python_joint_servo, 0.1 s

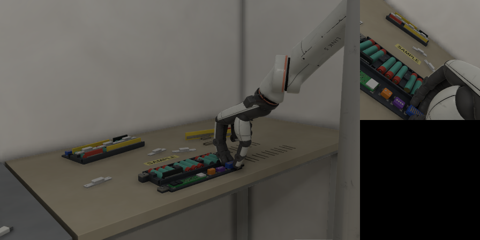R joints -30 -12 137 32 18 -50, 445 284 828, 8 7 -99, 72 68 10, 12, tips 21 48 177, 34 82 178, 9 81 178, -14 59 84, -31 58 76. Torso joints 334. Base. Camera -518 355 1149, 98 7 -21, 7 -100 -3
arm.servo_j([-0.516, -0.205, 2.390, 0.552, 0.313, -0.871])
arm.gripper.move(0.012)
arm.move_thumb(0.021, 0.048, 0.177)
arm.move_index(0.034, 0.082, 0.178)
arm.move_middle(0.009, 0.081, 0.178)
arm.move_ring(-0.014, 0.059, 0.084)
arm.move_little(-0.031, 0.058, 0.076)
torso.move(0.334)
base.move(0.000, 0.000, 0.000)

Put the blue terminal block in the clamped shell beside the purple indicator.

arm.servo_j([-0.517, -0.207, 2.391, 0.547, 0.313, -0.865])
arm.gripper.move(0.000)
arm.move_thumb(0.021, 0.051, 0.176)
arm.move_index(0.034, 0.081, 0.178)
arm.move_middle(0.009, 0.079, 0.177)
arm.move_ring(-0.014, 0.060, 0.083)
arm.move_little(-0.030, 0.058, 0.076)
